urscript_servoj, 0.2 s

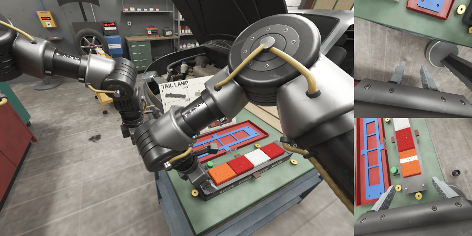R joints 120 -21 -120 106 -78 17 85, 442 -45 99, 28 -47 -84, -86 -51 0, 97. L joints 122 23 -125 108 -61 22 -67, 509 201 132, 0 -1 -100, -85 -53 0, 40. Torso joints 764. Base. Camera 136 13 556, 80 10 -59, 12 -99 0
servoj([2.0958, -0.3720, -2.1024, 1.8493, -1.3562, 0.2939, 1.4915]) # right
rq_move(31) # right
servoj([2.1348, 0.4069, -2.1815, 1.8916, -1.0613, 0.3754, -1.1619]) # left
rq_move(163) # left
set_torso([0.764])
set_base([0.000, 0.000, 0.0000])

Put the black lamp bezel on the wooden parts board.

servoj([2.0792, -0.3702, -2.0944, 1.8494, -1.3697, 0.2805, 1.4954]) # right
servoj([2.1365, 0.4092, -2.1811, 1.8960, -1.0607, 0.3742, -1.1602]) # left
set_base([0.000, 0.000, 0.0004])
